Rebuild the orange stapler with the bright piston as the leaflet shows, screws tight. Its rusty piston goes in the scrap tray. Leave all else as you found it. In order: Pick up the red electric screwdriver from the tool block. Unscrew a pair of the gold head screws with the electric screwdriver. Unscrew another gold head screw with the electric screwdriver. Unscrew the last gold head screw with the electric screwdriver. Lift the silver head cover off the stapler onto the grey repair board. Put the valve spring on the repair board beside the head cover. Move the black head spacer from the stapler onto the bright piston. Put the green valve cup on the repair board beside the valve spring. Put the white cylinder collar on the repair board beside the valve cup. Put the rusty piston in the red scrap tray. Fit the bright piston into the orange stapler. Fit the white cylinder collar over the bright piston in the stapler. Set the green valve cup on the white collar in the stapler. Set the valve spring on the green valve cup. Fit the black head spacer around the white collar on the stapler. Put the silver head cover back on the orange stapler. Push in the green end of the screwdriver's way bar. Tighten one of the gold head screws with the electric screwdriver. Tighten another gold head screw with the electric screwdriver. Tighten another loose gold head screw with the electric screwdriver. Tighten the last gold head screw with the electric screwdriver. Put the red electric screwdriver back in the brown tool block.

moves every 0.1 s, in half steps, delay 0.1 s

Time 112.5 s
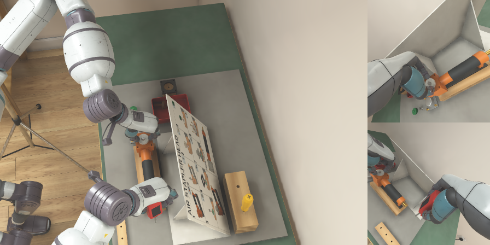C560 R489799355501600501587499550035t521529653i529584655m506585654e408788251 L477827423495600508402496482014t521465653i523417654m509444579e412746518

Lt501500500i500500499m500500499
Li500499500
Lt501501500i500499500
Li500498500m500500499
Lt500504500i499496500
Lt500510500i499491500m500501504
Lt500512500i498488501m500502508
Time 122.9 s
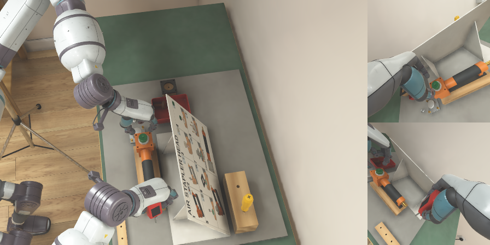C560 R489799354501600501587499550035t523528653i530584655m506584654e408788250 L475817428504600498402503482024t521473653i522411655m509445589e401748529

L480534563501500502500e464544555
L480554563m500500502
L480570563
L480578563m500501502
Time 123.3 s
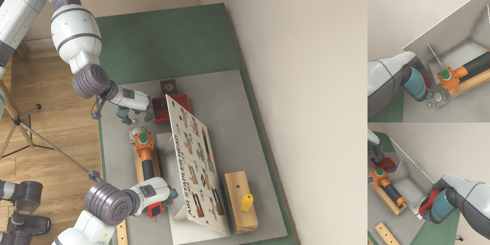C560 R489799355501600501587499550035t523528653i530584655m506584654e408788250 L471827442503600499402503482024t521473653i522411655m509445591e393758541

L478578564500500503500
L478576564
L480572560e455566544
L483566550e459562539
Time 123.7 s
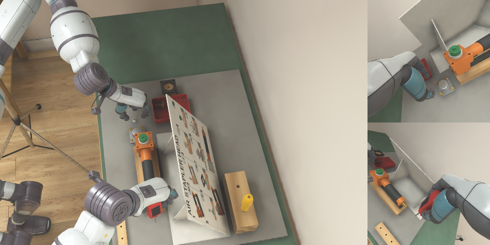C560 R489799355501600501587499550035t523528653i530584655m506584654e408788250 L467842453502600499402501482024t521473653i522411655m509446593e386768548

L490554533
L494542515
L498522504
hold
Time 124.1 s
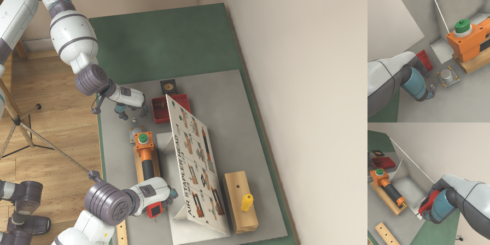C560 R489799355501600501587499550035t523528653i530584655m506584654e408788250 L465853459502600499402501482024t521473653i522411655m509446593e381778554

L500500500
hold
L498502501t500499500i500503500
L497510502t501495500i501506500
Rt503538487m500487495 L496520501500502503500
L497524502t500496500i500505500
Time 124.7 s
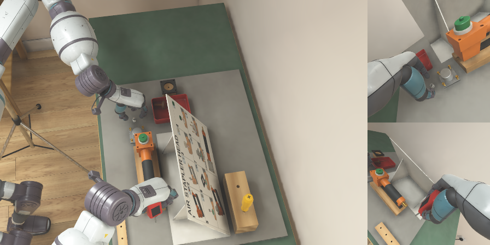C560 R489799355501600501587499550035t523528653i530584655m506584654e408788251 L464854460502600499402501482019t521470653i523415655m509446593e381779554

L498522501500500500500t500497500i500503500
L500512500t500497500
L500504500t500499500i501504499
Lt500495499i501506498m500500497
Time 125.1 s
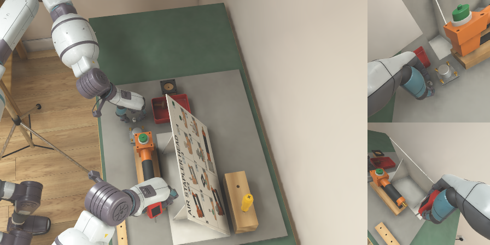C560 R489799355501600501587499550035t523528653i530584655m506584654e408788251 L464858460501600499402501482014t522467653i523419655m509446593e381779554

Lt500499500i500499500m499500500
Lt500498500i500501500m499500500
Li500499501m500500502
Lt500497501i500503501
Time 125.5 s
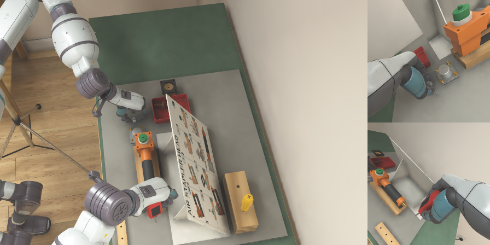C560 R489799355501600501587499550035t523528653i530584655m506584654e408788251 L464858460501600499402501482010t522464653i524422654m508446592e381780554

Lt500496500
Lt499496500i500505500
Lt500495500i501506500
Lt500496500i501506500
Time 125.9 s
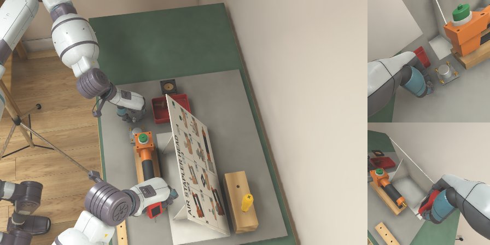C560 R489799355501600501587499550035t523528653i530584655m506584654e408788251 L464858460501600499402501482004t521460653i524426655m509446593e381780554

Lt500496500i501506500
Lt500497499i500504499m500500499
Lt500496499i500505498m500500496
Lt501495498i501504498
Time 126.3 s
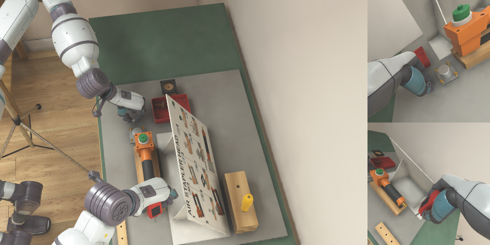C560 R489799355501600501587499550035t523528653i530584655m506584654e408788251 L464858460501600499402501482001t521459654i524429656m509446592e381780554

Lt501492498i501507498m500500496
Lm500500496
hold
Lt500494499m500500496
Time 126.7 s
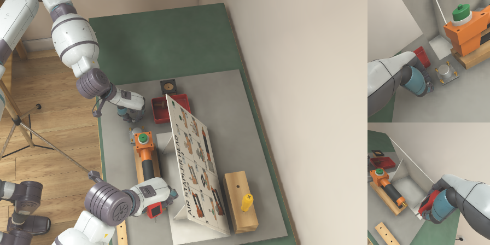C560 R489799355501600501587499550035t523528653i530584655m506584654e408788251 L464858460501600499402501482000t521458653i524429656m509446586e381780554

L500498500
L500484500
L500468497
L503448488
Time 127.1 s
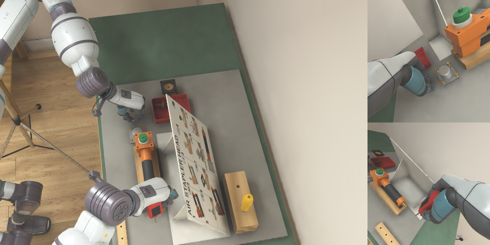C560 R489799355501600501587499550035t523528653i530584655m506584654e408788251 L464856460501600499402501482000t521458654i524429655m509446584e381779554

L509432476
L512418463e525454476
L515410456e530448470
L515408456e529442465
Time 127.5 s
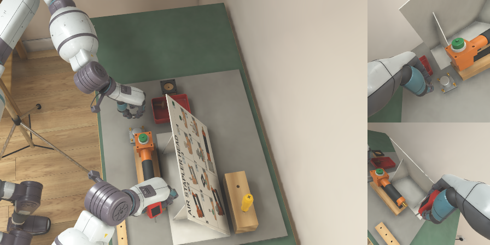C560 R489799355501600501587499550035t523528653i530584655m506584654e408788251 L467838453501600498402501482000t521458654i524429655m509446584e385769549

L516408455e528440464
L517412452
L518422444
L524442429
